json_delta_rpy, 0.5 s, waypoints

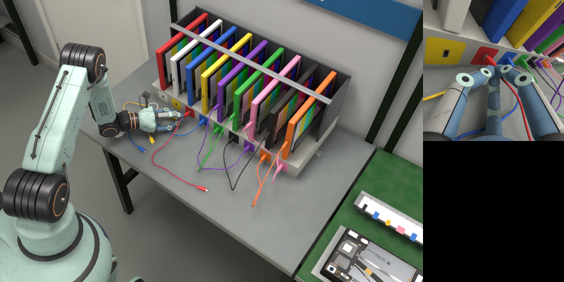R 551 72 42, 79 -58 -17, -58 -81 6, 0, tips 0 -5 149, 6 4 149, -5 5 149. Base. Camera -179 -655 1205, 48 38 -79, 61 -79 -1

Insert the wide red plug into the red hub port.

{"arm": {"position": {"x": 6.4, "y": 0.4, "z": -1.2}, "rotation": {"roll": -1.7, "pitch": 1.0, "yaw": 0.5}, "grip": 0.03, "thumb": {"thumb_x": 0.0, "thumb_y": 13.2, "thumb_z": -7.1}, "index": {"index_x": -15.0, "index_y": -9.6, "index_z": -9.3}, "middle": {"middle_x": 14.8, "middle_y": -10.2, "middle_z": -10.4}}, "base": {"forward": 0.0, "left": 0.6, "turn_left": 0.0}}
